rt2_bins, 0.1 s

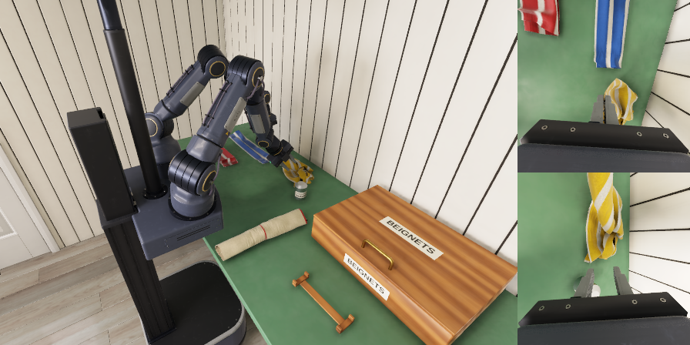R 553 -49 130, 62 0 -79, 79 0 62, 35. L 566 158 167, 17 0 -99, 99 0 17, 2. Base. Camera -136 -897 794, 44 71 -55, 85 -53 -1

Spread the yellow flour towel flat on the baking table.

0 130 129 121 128 128 128 173 128 128 128 128 128 128 250 128 128 128
